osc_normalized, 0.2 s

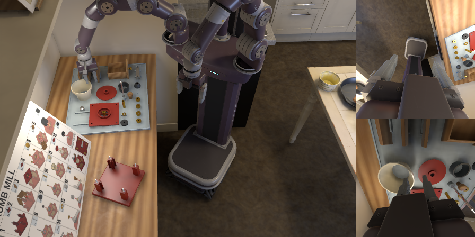R 335 -550 111, 1 0 -100, -77 64 -1, 36. L 346 56 337, 0 0 -100, 0 -100 0, 94. Base. Camera 1141 458 1292, -54 -31 -78, -51 86 0

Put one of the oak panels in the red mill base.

[-0.017, -0.041, 0.004, 0.002, 0.002, -0.014, 0.23, 0.000, 0.000, 0.000, 0.000, 0.000, 0.000, -1.00, 0.000, 0.000, 0.000]
